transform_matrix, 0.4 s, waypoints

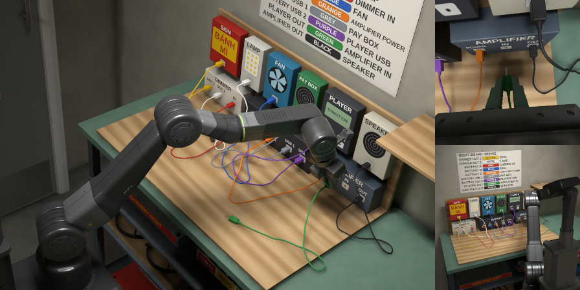R 747 -304 119, 42 1 -91, 2 -100 -1, 15. Base. Camera -457 -1137 1357, 53 58 -63, 77 -63 7
matrix: 0.906 0.018 0.422 0.747 0.013 -1.000 0.014 -0.304 0.422 -0.007 -0.906 0.119; gripper: 0.015
base: 0.000 0.000 0.000

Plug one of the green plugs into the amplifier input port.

matrix: 0.904 0.016 0.426 0.778 0.013 -1.000 0.010 -0.304 0.427 -0.004 -0.904 0.070; gripper: 0.000
